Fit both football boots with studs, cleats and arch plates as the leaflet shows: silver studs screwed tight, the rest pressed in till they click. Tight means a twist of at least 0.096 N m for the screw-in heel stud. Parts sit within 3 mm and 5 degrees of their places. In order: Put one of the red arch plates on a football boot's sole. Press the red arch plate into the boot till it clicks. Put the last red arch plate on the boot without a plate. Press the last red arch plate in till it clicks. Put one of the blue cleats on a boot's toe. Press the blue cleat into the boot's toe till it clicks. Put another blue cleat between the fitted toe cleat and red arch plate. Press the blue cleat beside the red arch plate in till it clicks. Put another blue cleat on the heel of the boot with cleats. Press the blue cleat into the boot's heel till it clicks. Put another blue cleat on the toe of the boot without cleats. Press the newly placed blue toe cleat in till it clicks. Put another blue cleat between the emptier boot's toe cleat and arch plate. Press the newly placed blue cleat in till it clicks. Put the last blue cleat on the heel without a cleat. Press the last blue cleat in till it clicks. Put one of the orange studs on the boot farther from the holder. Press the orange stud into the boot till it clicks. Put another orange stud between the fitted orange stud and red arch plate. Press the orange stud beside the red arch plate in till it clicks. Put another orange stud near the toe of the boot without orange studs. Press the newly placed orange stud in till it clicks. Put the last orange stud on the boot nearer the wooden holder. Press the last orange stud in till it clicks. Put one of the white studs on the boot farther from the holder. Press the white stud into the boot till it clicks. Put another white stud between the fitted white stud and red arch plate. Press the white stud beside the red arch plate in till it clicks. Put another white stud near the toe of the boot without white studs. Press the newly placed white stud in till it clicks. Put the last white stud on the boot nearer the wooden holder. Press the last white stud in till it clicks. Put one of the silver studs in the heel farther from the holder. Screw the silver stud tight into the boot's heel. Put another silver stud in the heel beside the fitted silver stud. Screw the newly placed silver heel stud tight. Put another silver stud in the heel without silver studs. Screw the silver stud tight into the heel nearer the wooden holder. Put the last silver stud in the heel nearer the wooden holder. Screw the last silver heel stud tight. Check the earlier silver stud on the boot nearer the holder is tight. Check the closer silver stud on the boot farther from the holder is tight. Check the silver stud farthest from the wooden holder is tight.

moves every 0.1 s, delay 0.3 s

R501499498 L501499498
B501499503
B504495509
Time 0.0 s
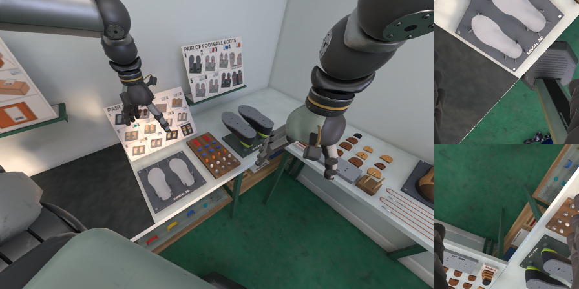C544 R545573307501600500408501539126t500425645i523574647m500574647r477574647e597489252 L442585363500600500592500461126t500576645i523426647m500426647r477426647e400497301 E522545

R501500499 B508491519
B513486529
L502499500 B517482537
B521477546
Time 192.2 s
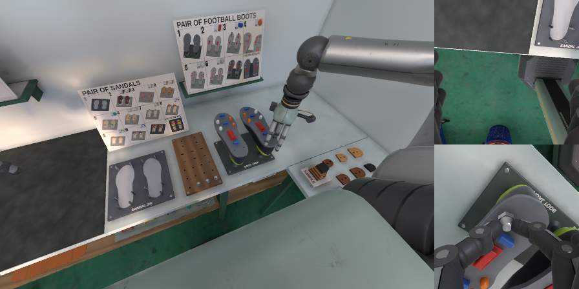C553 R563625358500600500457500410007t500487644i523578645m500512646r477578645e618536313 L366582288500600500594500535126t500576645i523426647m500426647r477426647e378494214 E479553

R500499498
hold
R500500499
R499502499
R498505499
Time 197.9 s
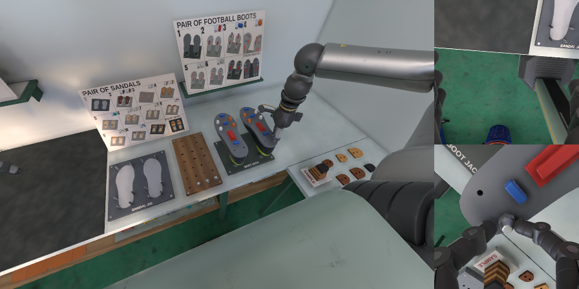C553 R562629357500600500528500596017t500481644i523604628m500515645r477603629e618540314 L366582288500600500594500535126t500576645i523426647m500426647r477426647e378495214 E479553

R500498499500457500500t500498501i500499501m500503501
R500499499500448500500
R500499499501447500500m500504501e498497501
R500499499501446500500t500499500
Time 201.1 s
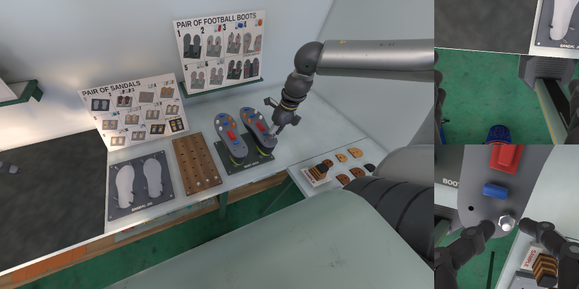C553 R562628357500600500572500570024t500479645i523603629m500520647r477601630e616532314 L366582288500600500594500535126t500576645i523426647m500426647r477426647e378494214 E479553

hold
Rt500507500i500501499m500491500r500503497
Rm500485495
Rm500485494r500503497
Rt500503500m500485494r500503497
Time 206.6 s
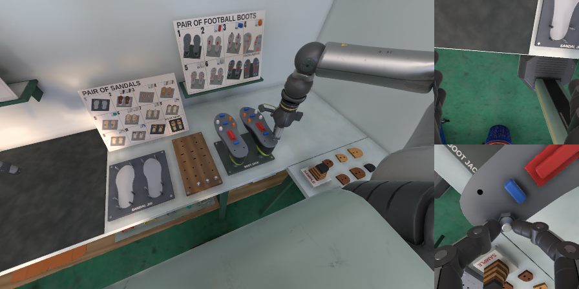C553 R562628357500600500526500596011t500485645i523604628m500513645r477603628e618540314 L366582288500600500594500535126t500576645i523426647m500426647r477426647e378495214 E479553

R500499499500446500500t500495500m500504501
R500499499501447500500i500499501m500503501e498496501
R500499499501448500500t500497500r500499501
R501499499501446500500m500502501
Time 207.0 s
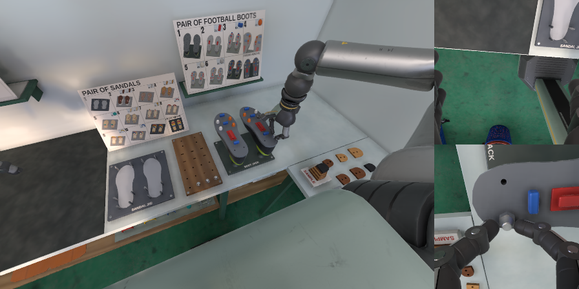C553 R562627357500600500455500589016t500482645i523604628m500516645r477603628e618539314 L366582288500600500594500535126t500576645i523426647m500426647r477426647e378494214 E479553

R501500499500446499500
R500499499500446499500e498495502
R500499499500446500500
R500499499501446500500
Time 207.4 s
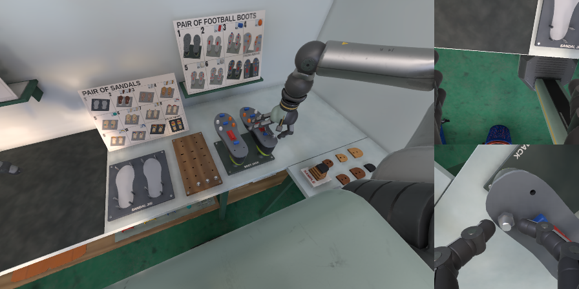C553 R562627357500600500404499529022t500479645i523603629m500519646r477603629e618539314 L366582288500600500594500535126t500576645i523426647m500426647r477426647e378494214 E479553

R501500499501447500500e498497501
R500499499501446500500
R500499499501446499500
R501500499500446499500
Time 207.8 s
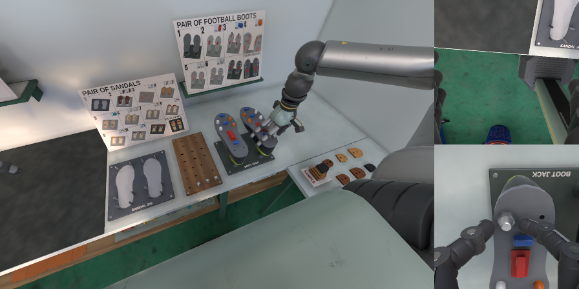C553 R562627357500600500414500450023t500479645i523603629m500519646r477603629e618538314 L366582288500600500594500535126t500576645i523426647m500426647r477426647e378494214 E479553

R500499499500447500500e497496502
R500499499501448500500
R500499499501448500500
R500499499500447500500e497495502
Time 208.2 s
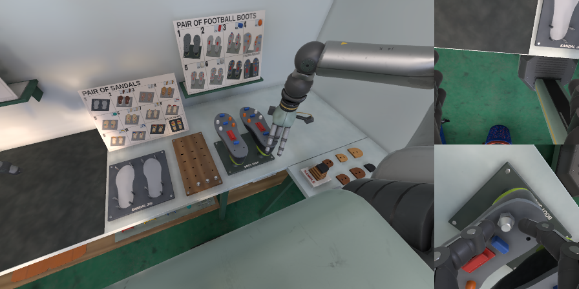C553 R562628357500600500469500405023t500479645i523603629m500519646r477603629e618537314 L366582288500600500594500535126t500576645i523426647m500426647r477426647e378494214 E479553

R500499499501447499500
R498499497500445500500
R495499493499444500500e497496502
R496498496501446500500e496495502
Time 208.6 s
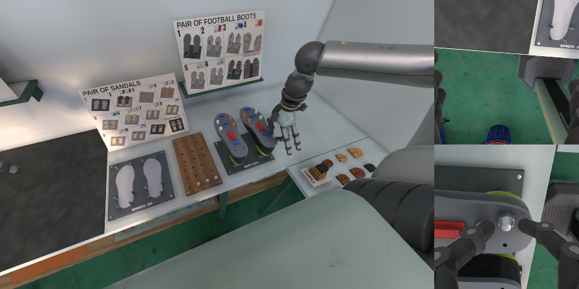C553 R563628358500600500555500417024t500478645i523603629m500519646r477603629e617536314 L366582288500600500594500535126t500576645i523426647m500426647r477426647e378495214 E479553

R498498499501446500500e498496501
R501500499500447500500
R502500500500446500500
R501500500501449500500e498496501
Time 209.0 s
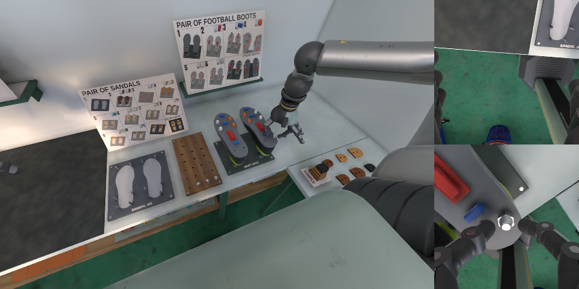C553 R562627357500600500599500485023t500479645i523603629m500519646r477603629e617534314 L366582288500600500594500535126t500576645i523426647m500426647r477426647e378495214 E479553

R500501499501461500500
R500503498501475500500
R500503498500488500500
hold
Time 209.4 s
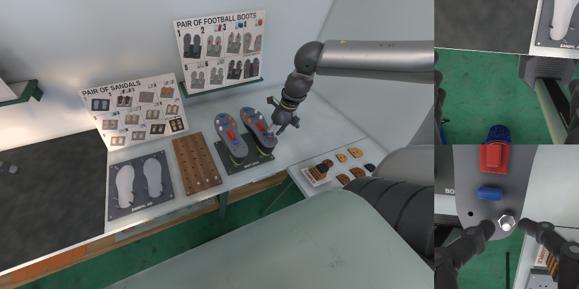C553 R562628357500600500580500560023t500479645i523603629m500519646r477603629e616533314 L366582288500600500594500535126t500576645i523426647m500426647r477426647e378494214 E479553

hold
hold
R501499499t500507500i500501499m500487496r500501499
Rm500486495
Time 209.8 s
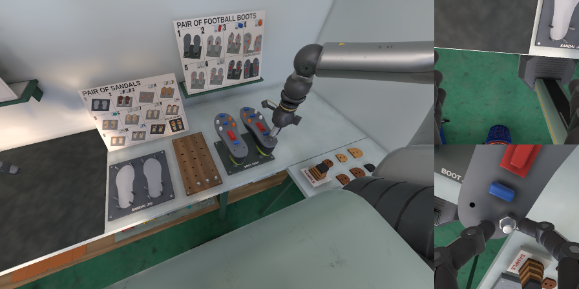C553 R562629357500600500563500577023t500479645i523603629m500519646r477603629e617533314 L366582288500600500594500535126t500576645i523426647m500426647r477426647e378495214 E479553

Rt500506500m500487495
Rm500487495
Rt500503500m500486493
Rt500504499
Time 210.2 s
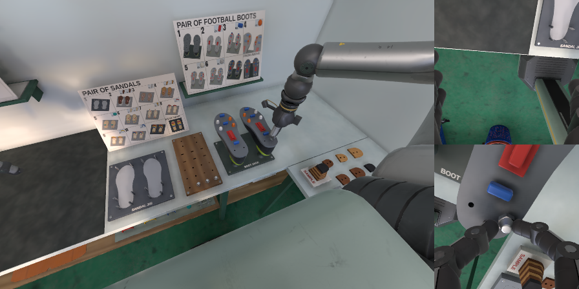C553 R562629357500600500564500577011t500483645i523604628m500512644r477603628e617533314 L366582288500600500594500535126t500576645i523426647m500426647r477426647e378495214 E479553

R499499498t500506499
Rt500507498
Rt500508497
Rt500509497
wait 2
R499499498500522500500
R499500499500543500500
R500500499500551500500e498500502
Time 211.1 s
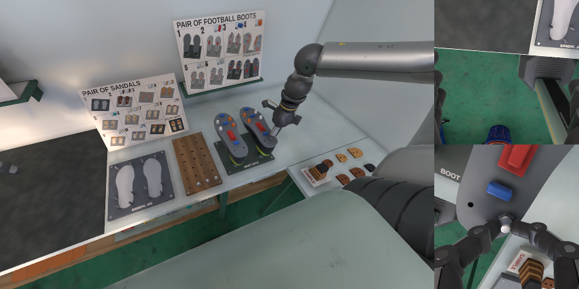C553 R562629357500600500564500577008t500485645i523604628m500511643r477603628e616533314 L366582288500600500594500535126t500576645i523426647m500426647r477426647e378495214 E479553

R500499499500552500500
R500499499500552500500t500500499
R500500499500551500500
R500500499500552501500t500500499e500500500
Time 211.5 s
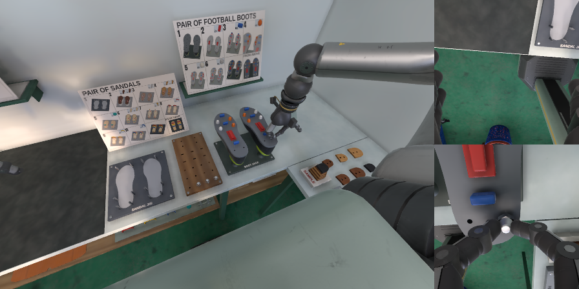C553 R562629357500600500593500536008t500486645i523604628m500511643r477603628e617534314 L366582288500600500594500535126t500576645i523426647m500426647r477426647e378495214 E479553

R499499499500552501500t500502498
R499499500500551500500t500504498
R499499501500551500500t500506498
R499499501500551500500
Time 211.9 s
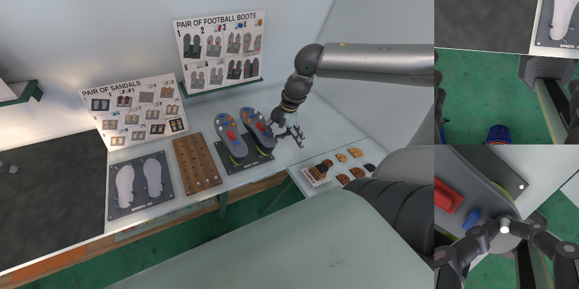C553 R562629357500600500587500450008t500483645i523604628m500509642r477603628e617535314 L366582288500600500594500535126t500576645i523426647m500426647r477426647e378494214 E479553

R500499501500552500500e498499502
R500499501500551500500
R500499501500550500500
R501499500500551501500
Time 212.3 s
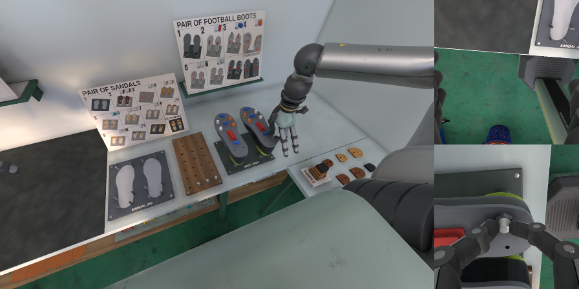C553 R562629357500600500526500403008t500484645i523604628m500509642r477603628e617537314 L366582288500600500594500535126t500576645i523426647m500426647r477426647e378494214 E479553

R501499500500551501500e500500500
R502499500500552500500
R502499500500552500500
R502500500499551500500
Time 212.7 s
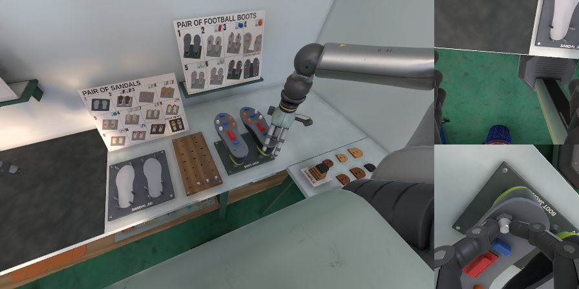C553 R562629357499600500451500413008t500484645i523604628m500509643r477603628e618538314 L366582288500600500594500535126t500576645i523426647m500426647r477426647e378494214 E479553

R502500499499551500500e498500502
R502500499500551500500
R502500498500552500500
R502500498500551501500e500500500
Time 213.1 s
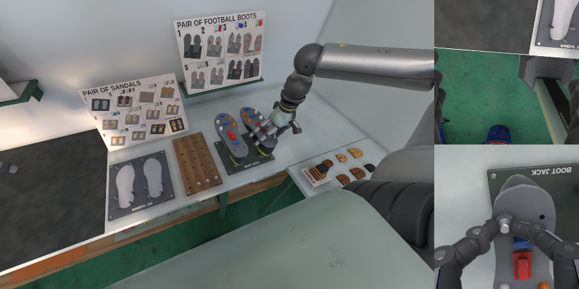C553 R562629357500600500407500464008t500484645i523604628m500510643r477603628e618539315 L366582288500600500594500535126t500576645i523426647m500426647r477426647e378495214 E479553

R502500498499552501500
R502500498499551500500
R502500497499551500500
R501500497500551500500e499500501
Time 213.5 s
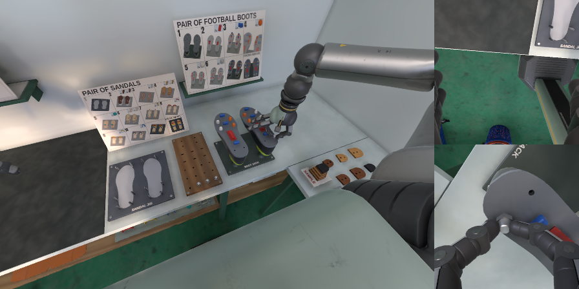C553 R562629358500600501413499549008t500484645i523604628m500510643r477603628e618539314 L366582288500600500594500535126t500576645i523426647m500426647r477426647e378495214 E479553

R501500497500552500500
R501500497500551500500
R501500497499547500500
R500500497499529500500
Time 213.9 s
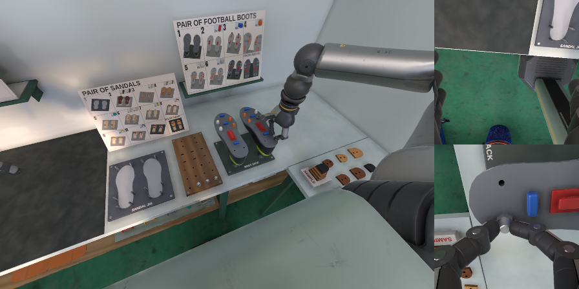C553 R562629358500600500464500593008t500484645i523604628m500510643r477603628e618540314 L366582288500600500594500535126t500576645i523426647m500426647r477426647e378495214 E479553

R500499497500509500500
hold
hold
Rt500501500m500494497
